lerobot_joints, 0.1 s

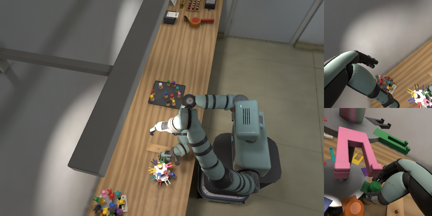R joints 105 23 -98 96 72 -80 157, 514 91 104, 10 33 -94, 96 -27 1, 26, tips 13 18 105, 18 56 106, 3 58 106. L joints 151 46 -82 50 149 -130 85, 487 113 641, 0 0 -100, -100 0 0, 81, tips 13 10 103, 18 -89 104, 3 -90 105. Torso joints 225. Base. Camera 405 470 1498, 11 -49 -87, -99 -11 -6
{"right_j1.pos": 104.6, "right_j2.pos": 23.0, "right_j3.pos": -98.1, "right_j4.pos": 96.0, "right_j5.pos": 71.8, "right_j6.pos": -79.6, "right_j7.pos": 156.6, "right_grip.pos": 33, "right_thumb_x.pos": 12.5, "right_thumb_y.pos": 18.5, "right_thumb_z.pos": 104.8, "right_index_x.pos": 18.2, "right_index_y.pos": 56.2, "right_index_z.pos": 105.8, "right_middle_x.pos": 3.3, "right_middle_y.pos": 58.3, "right_middle_z.pos": 105.7, "left_j1.pos": 150.6, "left_j2.pos": 45.7, "left_j3.pos": -82.5, "left_j4.pos": 49.6, "left_j5.pos": 148.8, "left_j6.pos": -130.4, "left_j7.pos": 84.8, "left_grip.pos": 100, "left_thumb_x.pos": 12.7, "left_thumb_y.pos": 10.3, "left_thumb_z.pos": 103.3, "left_index_x.pos": 17.8, "left_index_y.pos": -89.0, "left_index_z.pos": 104.3, "left_middle_x.pos": 3.4, "left_middle_y.pos": -89.5, "left_middle_z.pos": 105.2, "t1.pos": 224.6, "forward.pos": 0.0, "left.pos": 0.0, "turn_left.pos": 0.0}

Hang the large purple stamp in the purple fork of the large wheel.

{"right_j1.pos": 104.9, "right_j2.pos": 24.1, "right_j3.pos": -98.0, "right_j4.pos": 97.1, "right_j5.pos": 71.9, "right_j6.pos": -79.7, "right_j7.pos": 156.6, "right_grip.pos": 47, "right_thumb_x.pos": 12.6, "right_thumb_y.pos": 13.6, "right_thumb_z.pos": 104.8, "right_index_x.pos": 18.2, "right_index_y.pos": 64.5, "right_index_z.pos": 105.8, "right_middle_x.pos": 3.3, "right_middle_y.pos": 64.6, "right_middle_z.pos": 105.7, "left_j1.pos": 150.6, "left_j2.pos": 45.7, "left_j3.pos": -82.5, "left_j4.pos": 49.6, "left_j5.pos": 148.8, "left_j6.pos": -130.4, "left_j7.pos": 84.8, "left_grip.pos": 100, "left_thumb_x.pos": 12.7, "left_thumb_y.pos": 10.3, "left_thumb_z.pos": 103.3, "left_index_x.pos": 17.8, "left_index_y.pos": -89.0, "left_index_z.pos": 104.3, "left_middle_x.pos": 3.4, "left_middle_y.pos": -89.5, "left_middle_z.pos": 105.2, "t1.pos": 224.6, "forward.pos": 0.0, "left.pos": 0.0, "turn_left.pos": 0.0}
